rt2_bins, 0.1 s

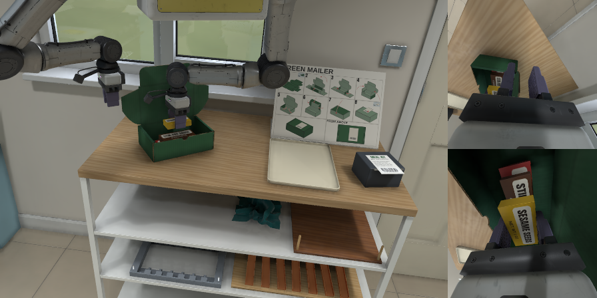R 214 9 101, 0 0 -100, 99 15 0, 45. L 256 224 183, 0 0 -100, 98 17 0, 28. Base. Camera -960 308 659, 81 -34 -48, -35 -93 6

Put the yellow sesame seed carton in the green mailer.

0 128 128 118 128 128 128 137 128 128 128 128 128 128 179 128 128 128
